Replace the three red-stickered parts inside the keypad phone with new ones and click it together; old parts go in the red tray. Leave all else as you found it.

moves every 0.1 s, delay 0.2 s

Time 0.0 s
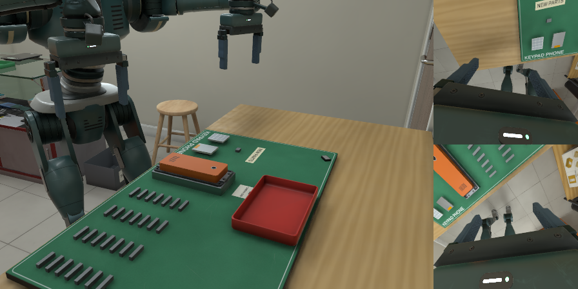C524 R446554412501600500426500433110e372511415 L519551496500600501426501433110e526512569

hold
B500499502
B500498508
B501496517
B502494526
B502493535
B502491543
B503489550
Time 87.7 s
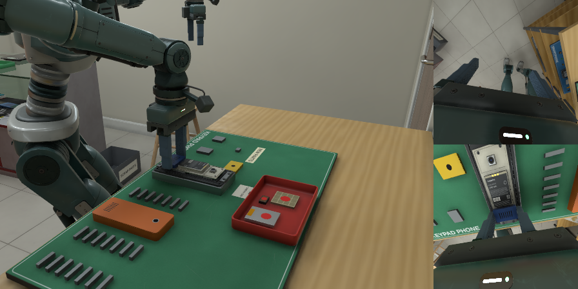C524 R481586422500600500458500409045e427505377 L482551599499600501534501406110e418512633

hold
hold
R500500500500500500510
R500500500500500500509
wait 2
R500498500
R499493500
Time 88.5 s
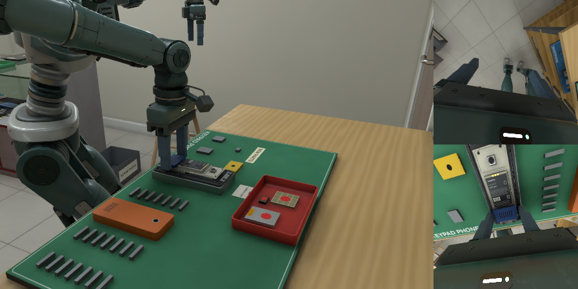C524 R481586422501600500458500409054e428505377 L482551599499600501534501406110e418512633

R502489501501500501500
R508489502501500500503
R518492504
R531496507
R542499510
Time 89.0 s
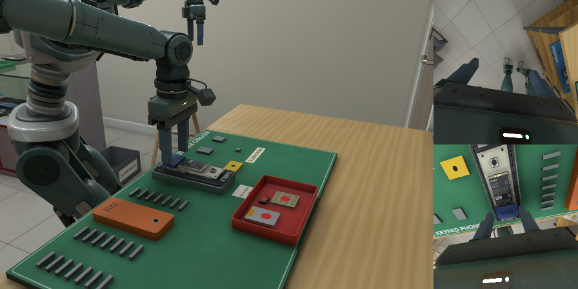C524 R482582423500600501458501409056e427505377 L482551599499600500534501406110e418512633

R547501511
R545503510500501500500
R540508509
R531514507
R517519504
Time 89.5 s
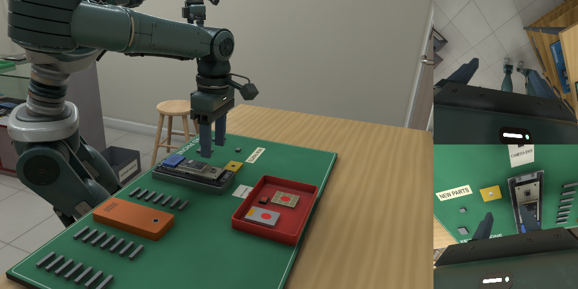C524 R504582428500600501458501409057e448512379 L482551599499600501534501406110e418512633

R506518501
R502512500
hold
R500502500
hold
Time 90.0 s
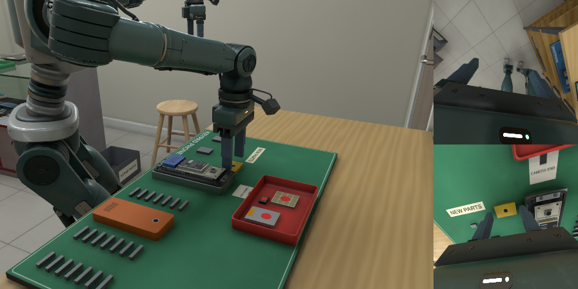C524 R512590430500600501457501410057e457516382 L482551599499600501534501406110e418512633

hold
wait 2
R500503500
R500506500
R500507500
R500505500
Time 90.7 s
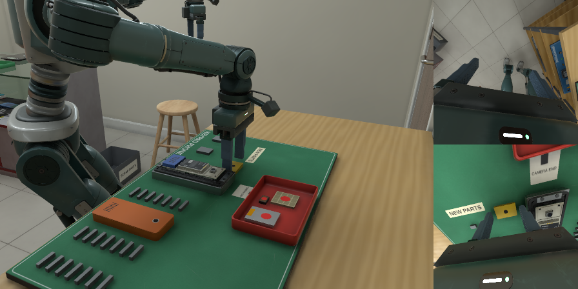C524 R512591430500600501457501410057e457516382 L482551599499600500534501406110e418512633

hold
R500501500
R500500500500499500475
hold
hold
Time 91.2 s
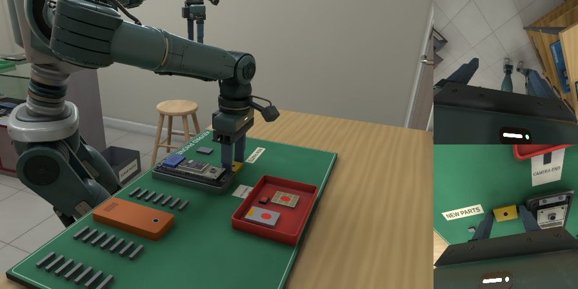C524 R512593430500600501457501410057e458517382 L482551599499600500534501406110e418512633

hold
hold
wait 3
R500496500
R500492500
R499484498
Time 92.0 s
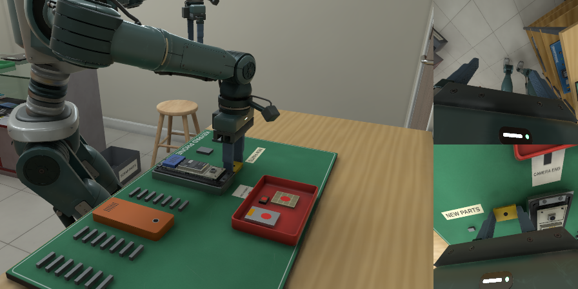C524 R512593430500600501458501409045e458517382 L482551599499600500534501406110e418512633

R496479495
R491478485
R485481476
R480489469500501500500e465490490
R480497469
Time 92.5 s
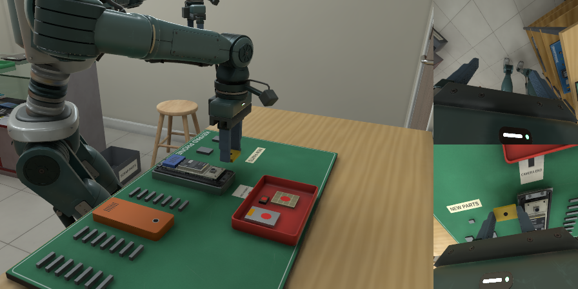C524 R510583425501600501458501409045e453514380 L482551599499600500534501406110e418512633

R485502476
R490505485
R495505493
R499504498
R500502500
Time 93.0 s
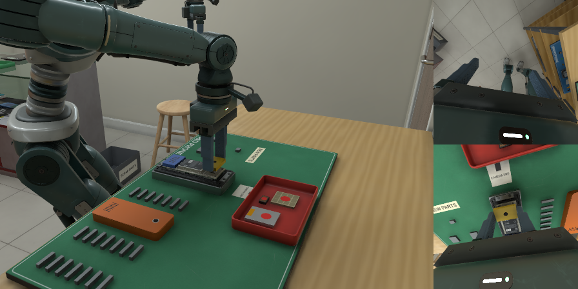C524 R502583413501600501457501410045e438509377 L482551599499600500534501406110e418512633

hold
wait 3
R500501500
R500503499
R500505499
R501505500
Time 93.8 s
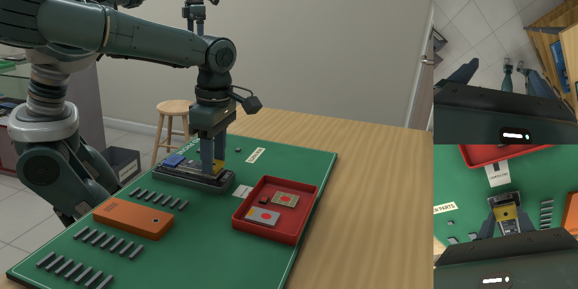C524 R502584413500600501457501410045e438509377 L482551599499600500534501406110e418512633

R501507500
R500509500
R500512500
R499515500
R500515500
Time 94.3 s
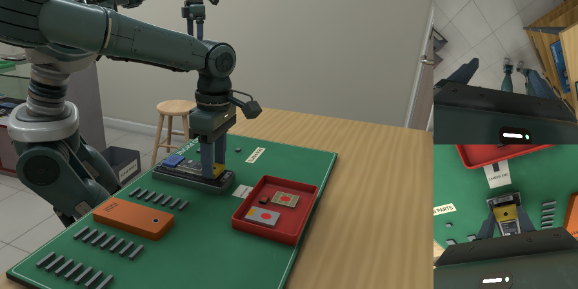C524 R502586413501600501457501410045e439509377 L482551599500600500534501406110e418512633

R500514500
R500510500
R500505500
R500502500
R500499500
